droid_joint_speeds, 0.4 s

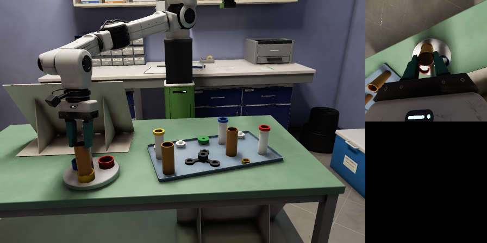R joints 53 80 -90 37 -96 72 -1, 939 -338 142, 17 -4 -98, -24 -97 0, 38. Torso joints 539. Base. Camera 1651 -84 470, -93 5 -36, 7 100 -2

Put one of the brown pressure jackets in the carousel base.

[-0.01, -0.04, -0.01, -0.03, -0.01, -0.04, -0.01, 0.69, 0.000, 0.000, 0.000, 0.000]
